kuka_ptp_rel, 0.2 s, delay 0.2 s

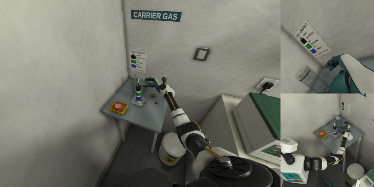R joints 32 28 66 74 -29 31, 695 -378 112, 64 73 -22, 75 -66 2, 69, tips 15 5 125, 24 89 126, 6 89 126, -10 40 66, -21 39 60. Torso joints 360. Base. Head -25 40. Camera 83 -41 618, 67 -32 -67, -42 -91 1

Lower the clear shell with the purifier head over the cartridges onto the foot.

PTP_REL {A1 -0.05, A2 -0.21, A3 0.07, A4 -0.83, A5 0.27, A6 0.70}
